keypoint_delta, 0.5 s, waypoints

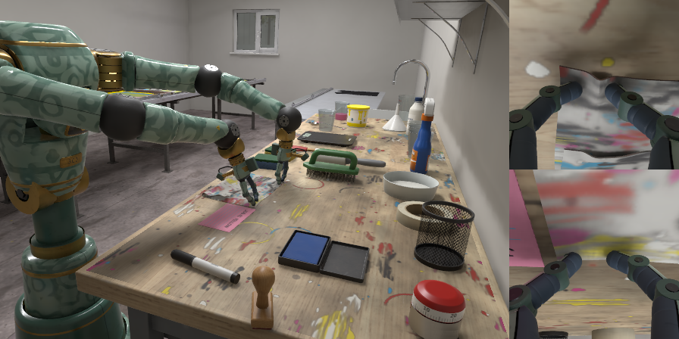R 8 345 823, 41 90 -12, 27 0 96, 14, tips 0 -13 96, 0 12 96. L 82 345 970, -7 100 4, -44 1 -90, 13, tips 0 12 96, 0 -12 96. Camera 355, 1 31 95, 100 -3 0

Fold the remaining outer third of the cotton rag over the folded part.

R502502503500502509496502493t500508500i500499500 L498504497505499511494499490t500496500i500508500
